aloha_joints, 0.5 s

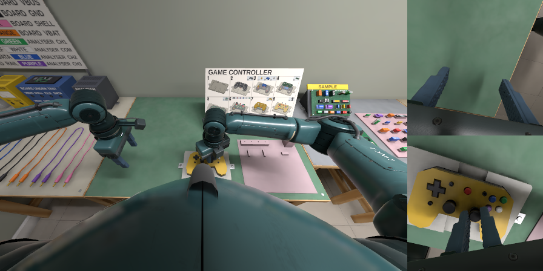R joints 64 22 -86 107 66 -92 54, 369 -34 55, 0 0 -100, 49 -87 0, 16. L joints 74 67 -84 128 80 -87 -31, 349 256 128, 0 0 -100, -100 2 0, 74. Torso joints 419. Base. Head 0 52. Camera 105 0 536, 62 0 -78, -1 -100 0
[1.293, 1.173, -1.460, 2.230, 1.394, -1.519, -0.533, 0.68, 1.123, 0.393, -1.493, 1.867, 1.148, -1.598, 0.945, 0.15, 0.419, 0.000, 0.000, 0.000, -0.006, 0.900]

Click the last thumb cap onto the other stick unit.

[1.294, 1.171, -1.460, 2.226, 1.395, -1.520, -0.535, 0.68, 1.106, 0.390, -1.505, 1.848, 1.129, -1.579, 0.935, 0.08, 0.418, 0.000, 0.000, 0.000, -0.006, 0.900]
